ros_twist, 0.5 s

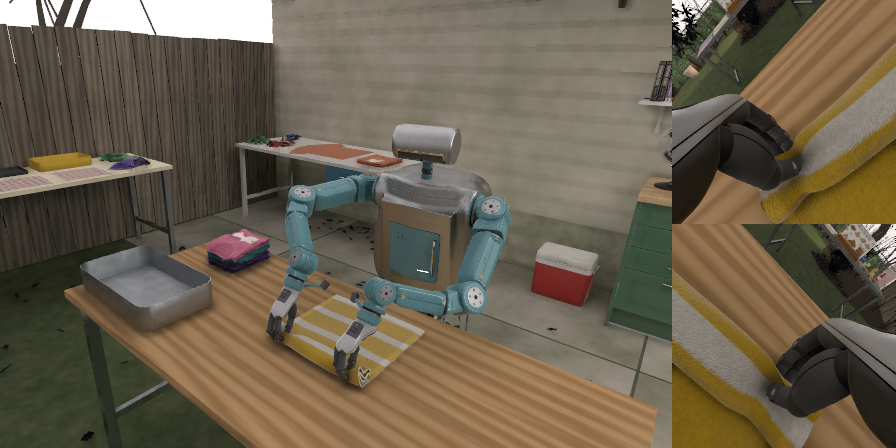R 659 -117 830, 0 0 -100, 100 4 0, 10, tips 16 38 122, 21 62 124, 4 64 124. L 658 123 831, 0 0 -100, -100 3 0, 7, tips 17 -40 122, 21 -62 124, 4 -62 125. Base. Camera 1403 690 1576, -72 -60 -34, -64 76 2

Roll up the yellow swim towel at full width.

right_twist: {linear: {x: 0.079, y: 0.001, z: 0.017}, angular: {x: 0.02, y: -0.31, z: 0.00}}
right_gripper: {position: 0.000}
right_thumb: {thumb_x: 0.000, thumb_y: 0.000, thumb_z: 0.000}
right_index: {index_x: 0.000, index_y: 0.000, index_z: 0.000}
right_middle: {middle_x: 0.000, middle_y: 0.000, middle_z: 0.000}
left_twist: {linear: {x: 0.078, y: 0.001, z: 0.017}, angular: {x: -0.01, y: -0.32, z: 0.00}}
left_gripper: {position: 0.000}
left_thumb: {thumb_x: 0.000, thumb_y: -0.002, thumb_z: 0.000}
left_index: {index_x: 0.000, index_y: 0.000, index_z: 0.000}
left_middle: {middle_x: -0.001, middle_y: 0.002, middle_z: 0.000}
cmd_vel: {linear: {x: 0.000, y: 0.000}, angular: {z: 0.000}}
